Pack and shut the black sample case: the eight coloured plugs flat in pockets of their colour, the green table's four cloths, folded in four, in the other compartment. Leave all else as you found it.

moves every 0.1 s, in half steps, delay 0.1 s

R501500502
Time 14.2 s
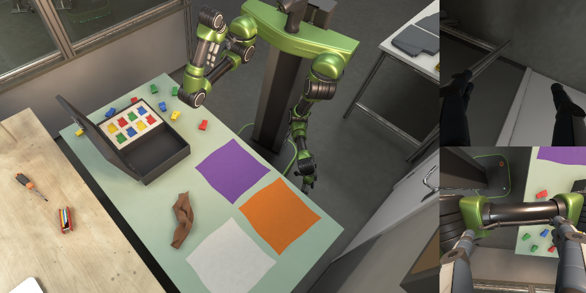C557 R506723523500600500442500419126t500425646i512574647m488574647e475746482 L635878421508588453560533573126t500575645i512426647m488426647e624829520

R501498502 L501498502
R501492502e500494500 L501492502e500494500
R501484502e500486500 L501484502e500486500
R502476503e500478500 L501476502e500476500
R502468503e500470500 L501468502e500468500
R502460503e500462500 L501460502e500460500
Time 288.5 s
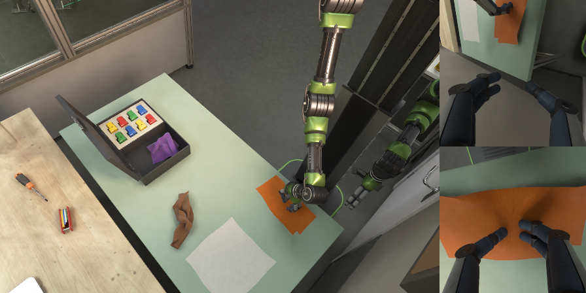C557 R585806375500600500561500421017t500484644i512517645m488518645e601708437 L643778366451574455555567550040t500529645i512472647m488472647e716703445

Rt500498502i500500501m500500501
Rt500498501i500502501m500501501
Rt500502500i500499500m500499500
Rt500499501i500501501m500501501
Rt500502500i500498500m500498500
Rt500502500i500498500m500498500
Rt500504501i500496501m500496501
hold
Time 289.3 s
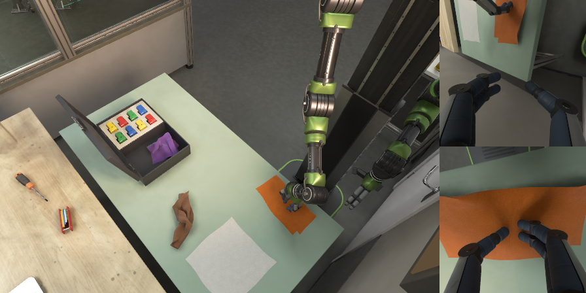C557 R585806375500600500561500421012t500487645i512515646m488515646e601709437 L643778366451574455555567550040t500529645i512472647m488472647e716703445

Rt500504500i500496500m500496500
Rt500505500i500494500m500494500
Rt500505500m500494500
Rt500505500i500495500m500495500
Rt500505500i500494500m500494500
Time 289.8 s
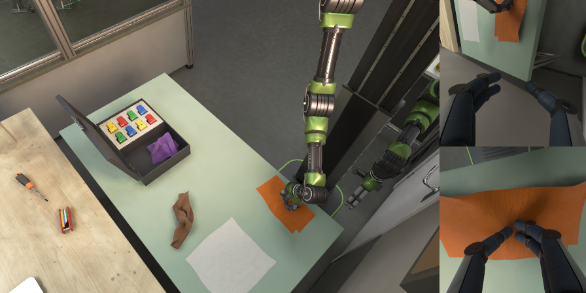C557 R585806375500600500561500421000t500492646i512510647m488509647e601709437 L643778366451574455555567550040t500529645i512472647m488472647e716703445

Rt500506500i500494500m500494500
Ri500494500m500494500
Rt500502499i500498499m500497499
Rt500506497i500495497m500494497
Rt500510495i500492496m500492496
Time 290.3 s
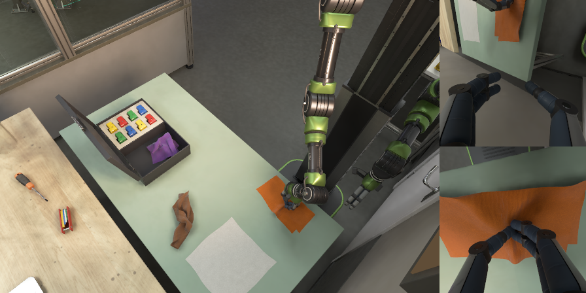C557 R585806375500600500561500421000t500495646i512505647m488505648e601709437 L643778366451574455555567550040t500529645i512472647m488472647e716703445

Rt500509496
hold
Ri500494498
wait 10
R499492505499500498500t500512495i500491496m500490496
R498486508498500497500t500513493i500490495m500489495
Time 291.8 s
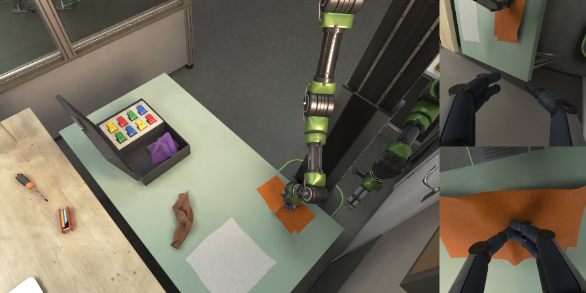C557 R585806375500600500561500421000t500497646i512503647m488504647e601709437 L643778366451574455555567550040t500529645i512472647m488472647e716703445

R497480511t500506496i500496497m500495497
R496480512t500501498i500498498m500498498
R496482512t500488500i500510500m500510500
R497488514t500479500i500519500m500518500
Rt500477501i500525501m500522501
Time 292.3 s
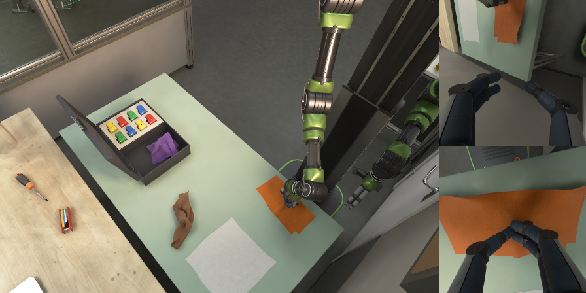C557 R584802377501600499561499421000t500492645i512508646m488508646e600711442 L643778366451574455555567550040t500529645i512472647m488472647e716703445

Rt500478500i500523500m500523500
R499500505t500486500
hold
Ri500503500
hold
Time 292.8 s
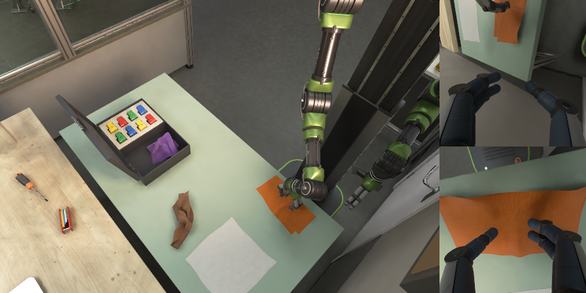C557 R584802378501600499561499421051t500466645i512534646m488534646e600712443 L643778366451574455555567550040t500529645i512472647m488472647e716703445

hold
R500508500
R498516501
R498520501
R498518501
R500514500
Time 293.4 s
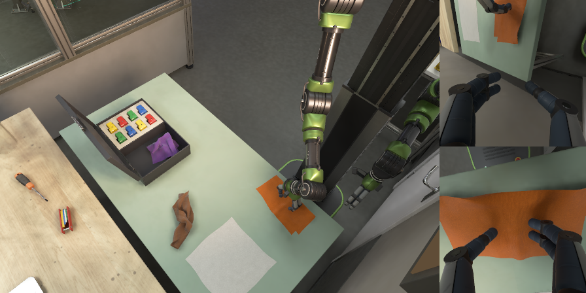C557 R584805378501600500561499421051t500465645i512534646m488534646e600711442 L643778366451574455555567550040t500529645i512472647m488472647e716703445

R500510500
R501506502
hold
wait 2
Rt500503500i500498500m500498500
Rt500509499i500493499m500493499
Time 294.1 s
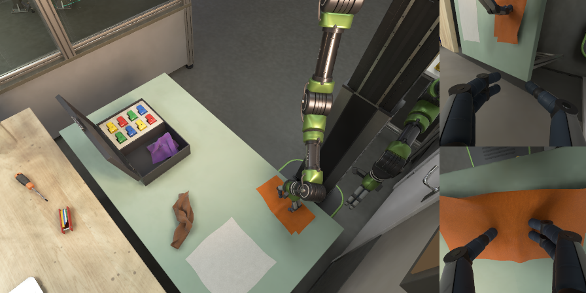C557 R584806378501600499561499421051t500465645i512534646m488534646e600710440 L643778366451574455555567550040t500529645i512472647m488472647e716703445

Rt500515497i500489498m500489498
Rt500514497i500489498m500489498
Rt500511498i500490499m500490499
Rt500504500i500495500m500495500
Rt500500501
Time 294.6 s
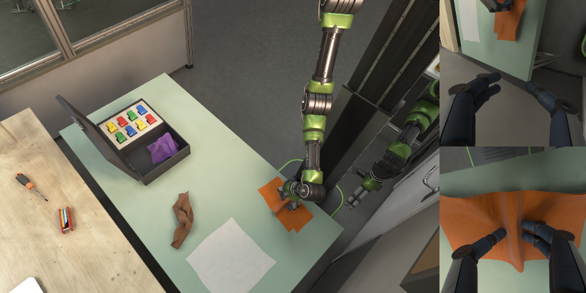C557 R584806378501600499561499421022t500482642i512521645m488521645e600711440 L643778366451574455555567550040t500529645i512472647m488472647e716703445

Rt500495502i500503501m500503501
Rt500491503i500506502m500506502
Rt500491502i500507502m500507502
Rt500491502i500505501
Rt500493501m500504500
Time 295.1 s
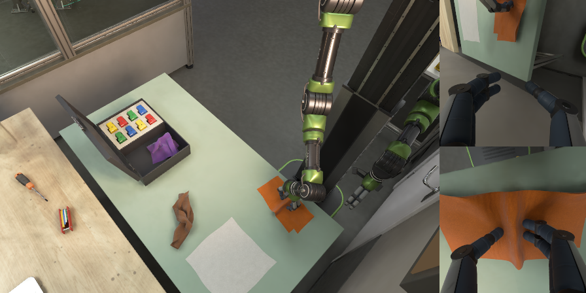C557 R584806378501600499561499421033t500475645i512525646m488525646e600711440 L643778366451574455555567550040t500529645i512472647m488472647e716703445

Rt500494501i500502500m500503500
Ri500501500
Rt500502500i500498500m500498500
Rt500509498i500493499m500493499
Rt500514496i500489497m500489497
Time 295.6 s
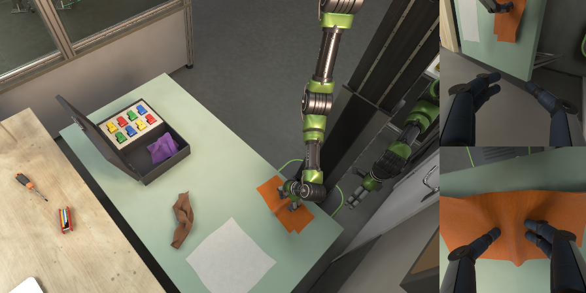C557 R584806378501600499561499421038t500472645i512526647m488527646e600711440 L643778366451574455555567550040t500529645i512472647m488472647e716703445

Rt500514496i500489497m500489497
Rt500508499i500493499m500493499
Rt500501501i500498501m500498501
Ri500501501
Rt500495502i500504501m500503501
Rt500492503i500506502m500506502
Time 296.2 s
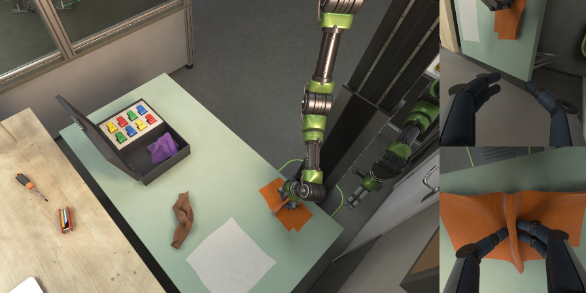C557 R584806378501600499561499421014t500485643i512516645m488516645e600711440 L643778366451574455555567550040t500529645i512472647m488472647e716703445

Rt500492503i500506502m500506502
Rt500493502
Rt500494501i500503500m500503500
Rt500494501i500503500
Rt500495501i500502500m500502500
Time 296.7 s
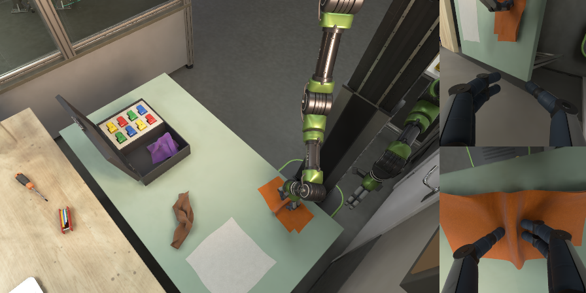C557 R584806378501600499561499421028t500477645i512522647m488522646e600711440 L643778366451574455555567550040t500529645i512472647m488472647e716703445

Rt500502500i500498500m500498500
Rt500509498i500492499m500493499
Rt500514495i500488497m500489497
Rt500514495i500489497m500489497
Rt500507498i500494498m500494498
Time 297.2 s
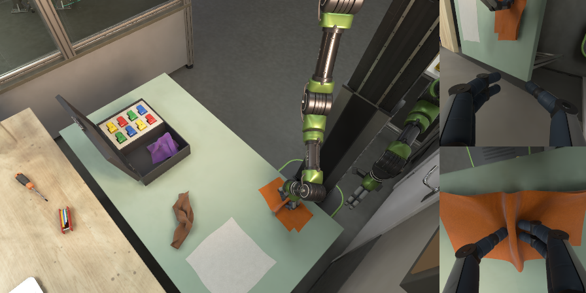C557 R584806378501600499561499421012t500486642i512515645m488515645e600711440 L643778366451574455555567550040t500529645i512472647m488472647e716703445

Rt500500501i500499500m500499500
Rt500497502i500501501m500501501
Rt500495503i500503502m500503502
Rt500495503i500504502m500504502
Rt500500501i500500501m500500501
Rt500504499i500496499m500497499
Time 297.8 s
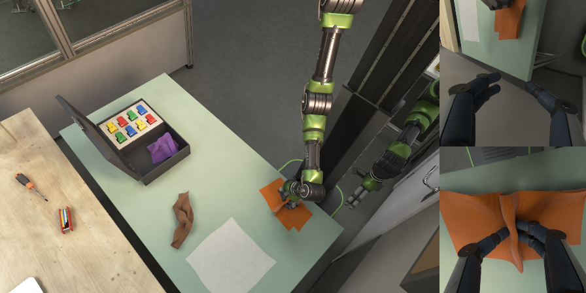C557 R584806378501600499561499421011t500486644i512514646m488514645e600711440 L643778366451574455555567550040t500529645i512472647m488472647e716703445

Rt500503499i500497499m500497499
Rt500501500m500499500
Rt500499501i500501501m500501501
Rt500498501
Rt500498501
Rm500501501
hold
Rt500501500i500499500m500499500
Rt500502500i500498500m500498500
R499500503
hold
Rt500502500i500498500m500498500
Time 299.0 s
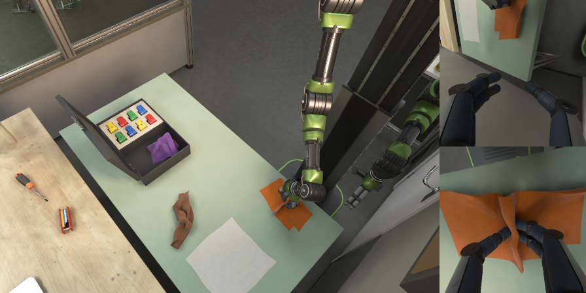C557 R584806378501600499561499421004t500490644i512511646m488511646e600711440 L643778366451574455555567550040t500529645i512472647m488472647e716703445

R499498503
hold
Rt500502499i500498499m500498499
Ri500497499
hold
Rm500499500
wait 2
R501492502
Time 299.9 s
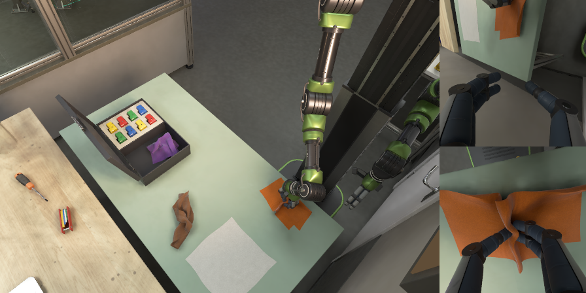C557 R584806378501600499561499421001t500491644i512509646m488509645e600711441 L643778366451574455555567550040t500529645i512472647m488472647e716703445

R501482502497500499500
R501468502496500498500
R499456503494500494500
R500450504490500492500
R499446505489500490500
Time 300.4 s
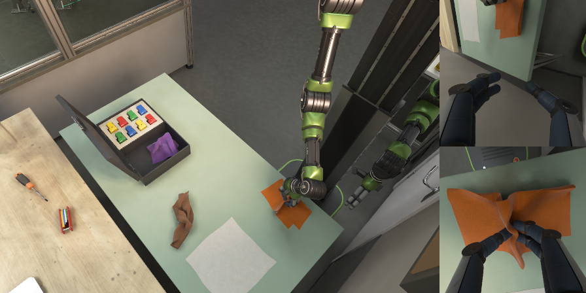C557 R584801378503600497561496421000t500492643i512508645m488509645e600712444 L643778366451574455555567550040t500529645i512472647m488472647e716703445

R500446504487498489500
R499446503486498488500
R499448503486498488500
R498448504485498486500
R498448504486496488500
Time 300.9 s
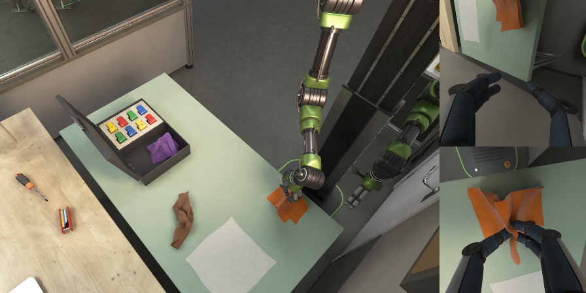C557 R584790378511599488561484422000t500492643i512508645m488509645e600716454 L643778366451574455555567550040t500529645i512472647m488472647e716703445

R497448502486494488500
R495448503487494489500
R494448501487494489500
R494448501487494489500t500501500
R491448501487494489500
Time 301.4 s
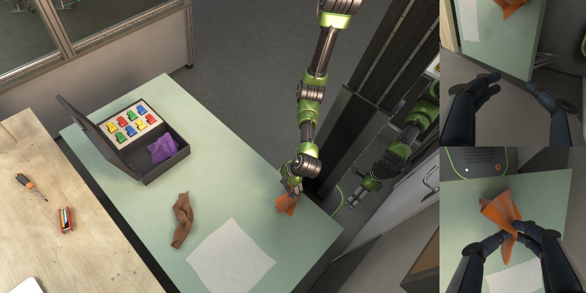C557 R583780378519596479562471427000t500492643i512508645m488509645e599718461 L643778366451574455555567550040t500529645i512472647m488472647e716703445

R493456500488494491500
R494466501491494494500
R497480502493496497500m500499500
R498488501
hold
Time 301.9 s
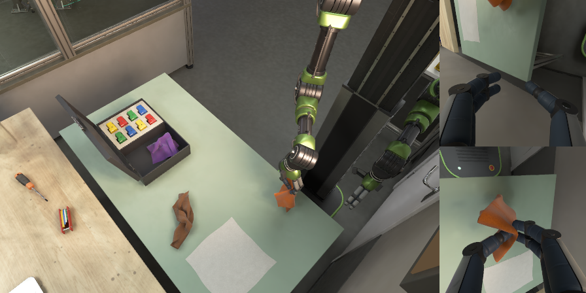C557 R582772378525593473563463432000t500492644i512508645m488508645e599719464 L643778366451574455555567550040t500529645i512472647m488472647e716703445

Rt500501500
hold
hold
Ri500499500
hold
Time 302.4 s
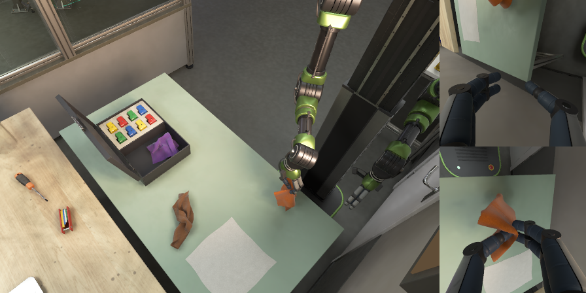C557 R582772378525593472563463432000t500493644i512508645m488508645e599719464 L643778366451574455555567550040t500529645i512472647m488472647e716703445

Rt500501500
Rm500499500
hold
Ri500498500
Rt500501500
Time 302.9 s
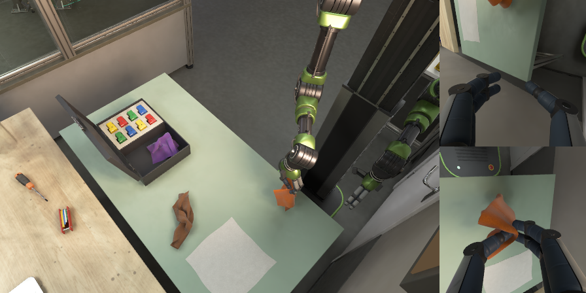C557 R582772377525593472563463432000t500493644i512508646m488507645e599719464 L643778366451574455555567550040t500529645i512472647m488472647e716703445

hold
Rt500502499i500498499
Ri500498499m500498499
hold
Rm500498500
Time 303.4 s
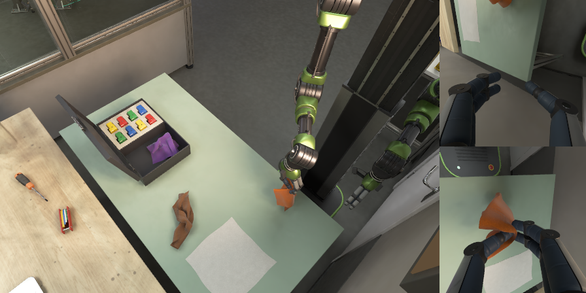C557 R582772377525593472563463432000t500493644i512507646m488507645e599719464 L643778366451574455555567550040t500529645i512472647m488472647e716703445

Rm500499500
hold
hold
hold
hold
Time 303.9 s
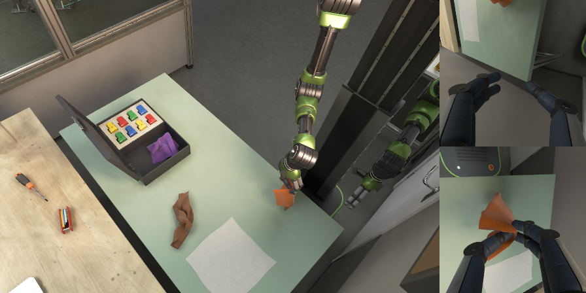C557 R582772377525593472563463432000t500493644i512507646m488507646e599719464 L643778366451574455555567550040t500529645i512472647m488472647e716703445

hold
B503495500
B508487500
B515477500
B521468500
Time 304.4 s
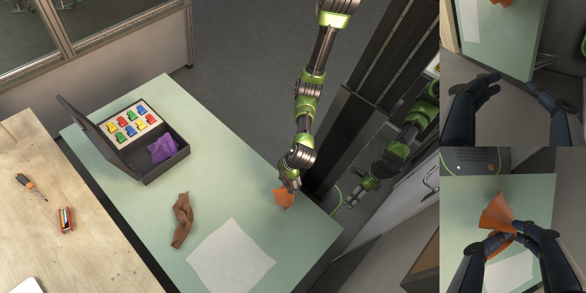C557 R579772378525593473563463432000t500493644i512507646m488507646e597719465 L641778366450574455555567550040t500529645i512472647m488472647e713703445

B526459500
B530452499
B533447499
B536444499
B537442500
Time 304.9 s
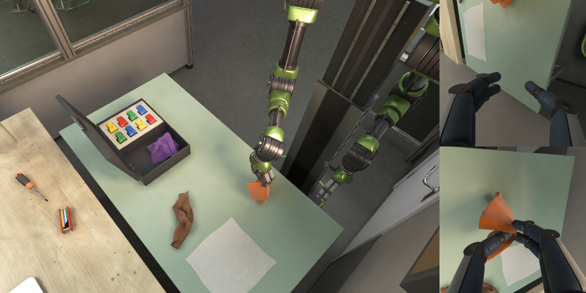C557 R551772386525593472563463432000t500493644i512507646m488507646e572719472 L612778374451574455555567550040t500529645i512472647m488472647e689703451

B537442500
B536443500
B535445499
B532449499
B528456500
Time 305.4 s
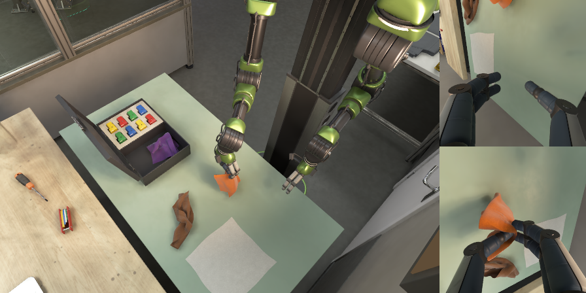C557 R516772395525593472563463432000t500493644i512507646m488507646e538719481 L578778383451574455555567550040t500529645i512472647m488472647e654703461

B523464500
B518472500
B512481500
B506490500
hold
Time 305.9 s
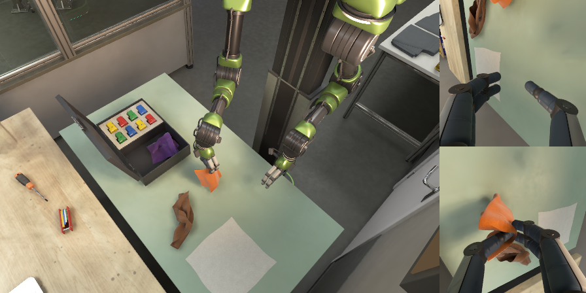C557 R498772400525593472563462432000t500493644i512507646m488507646e517719486 L560778388451574455555567550040t500529645i512472647m488472647e634702466

hold
hold
L500500500
hold
hold
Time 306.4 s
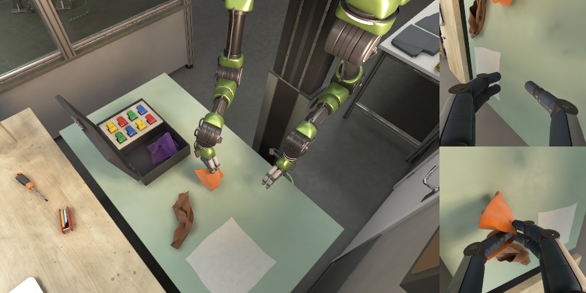C557 R499772400525593472563463432000t500493644i512507646m488507646e516719486 L561778387450574455555567550040t500529645i512472647m488472647e633703466

hold
hold
hold
hold
hold
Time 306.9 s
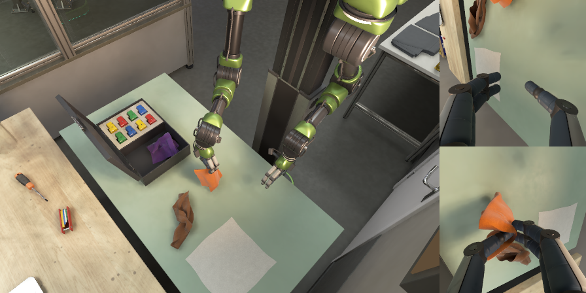C557 R498772400525593472563463432000t500493644i512507646m488507646e516719486 L560778388451574455555567550040t500529645i512472647m488472647e633703466

hold
hold
hold
R498498501
R491490501t500501500
R478480499i500499500
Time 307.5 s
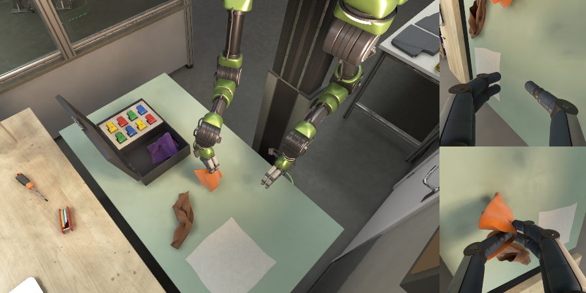C557 R498772400525593472563463432000t500493644i512507646m488507646e516719486 L560778388451574455555567550040t500529645i512472647m488472647e633703466

R460468496
R446460493t500501500
R435460493
R427464491
R423474488
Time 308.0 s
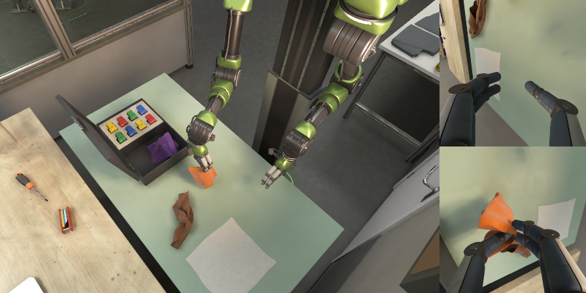C557 R491766399525593472563463432000t500493644i512507646m488507646e514718483 L560778388450574455555567550040t500529645i512472647m488472647e633703466

R421482485
R420488483
R419492481
R420494483
R419494486
